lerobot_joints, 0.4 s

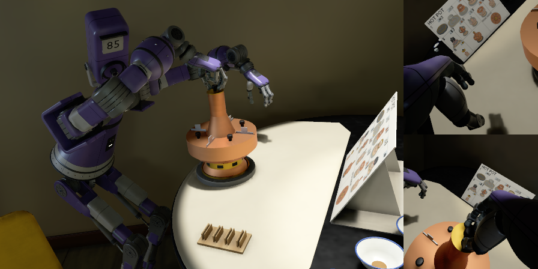R joints 149 20 -76 96 85 -82 70, 511 76 350, -4 23 -97, 97 25 2, 19, tips 15 30 124, 24 64 125, 6 65 125, -10 43 56. L joints 121 70 -69 95 86 -71 7, 578 344 193, 0 0 -100, -95 30 0, 60, tips 14 -9 124, 24 -84 125, 6 -84 125, -10 -40 66. Torso joints 294. Base. Camera 1055 -1037 712, -45 80 -40, 89 43 -14
{"right_j1.pos": 148.5, "right_j2.pos": 20.0, "right_j3.pos": -75.5, "right_j4.pos": 95.7, "right_j5.pos": 85.1, "right_j6.pos": -82.5, "right_j7.pos": 69.6, "right_grip.pos": 20, "right_thumb_x.pos": 15.4, "right_thumb_y.pos": 30.2, "right_thumb_z.pos": 124.0, "right_index_x.pos": 24.0, "right_index_y.pos": 64.3, "right_index_z.pos": 125.0, "right_middle_x.pos": 5.7, "right_middle_y.pos": 65.0, "right_middle_z.pos": 125.1, "right_ring_x.pos": -9.9, "right_ring_y.pos": 43.0, "right_ring_z.pos": 55.8, "left_j1.pos": 120.7, "left_j2.pos": 70.0, "left_j3.pos": -68.8, "left_j4.pos": 94.7, "left_j5.pos": 85.5, "left_j6.pos": -70.6, "left_j7.pos": 6.8, "left_grip.pos": 63, "left_thumb_x.pos": 14.5, "left_thumb_y.pos": -9.2, "left_thumb_z.pos": 124.2, "left_index_x.pos": 24.0, "left_index_y.pos": -84.4, "left_index_z.pos": 125.1, "left_middle_x.pos": 6.2, "left_middle_y.pos": -84.4, "left_middle_z.pos": 125.3, "left_ring_x.pos": -9.9, "left_ring_y.pos": -40.4, "left_ring_z.pos": 65.9, "t1.pos": 294.1, "forward.pos": 0.0, "left.pos": 0.0, "turn_left.pos": 0.0}

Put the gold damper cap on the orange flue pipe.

{"right_j1.pos": 149.8, "right_j2.pos": 19.4, "right_j3.pos": -74.5, "right_j4.pos": 93.5, "right_j5.pos": 86.4, "right_j6.pos": -83.7, "right_j7.pos": 68.2, "right_grip.pos": 27, "right_thumb_x.pos": 15.4, "right_thumb_y.pos": 26.7, "right_thumb_z.pos": 124.0, "right_index_x.pos": 23.9, "right_index_y.pos": 66.8, "right_index_z.pos": 125.0, "right_middle_x.pos": 5.7, "right_middle_y.pos": 68.0, "right_middle_z.pos": 125.1, "right_ring_x.pos": -9.9, "right_ring_y.pos": 40.5, "right_ring_z.pos": 64.5, "left_j1.pos": 120.7, "left_j2.pos": 70.0, "left_j3.pos": -68.8, "left_j4.pos": 94.7, "left_j5.pos": 85.5, "left_j6.pos": -70.6, "left_j7.pos": 6.8, "left_grip.pos": 63, "left_thumb_x.pos": 14.5, "left_thumb_y.pos": -9.3, "left_thumb_z.pos": 124.3, "left_index_x.pos": 24.0, "left_index_y.pos": -84.6, "left_index_z.pos": 125.1, "left_middle_x.pos": 6.2, "left_middle_y.pos": -84.8, "left_middle_z.pos": 125.3, "left_ring_x.pos": -9.9, "left_ring_y.pos": -40.5, "left_ring_z.pos": 65.4, "t1.pos": 294.1, "forward.pos": 0.0, "left.pos": 0.0, "turn_left.pos": 0.0}
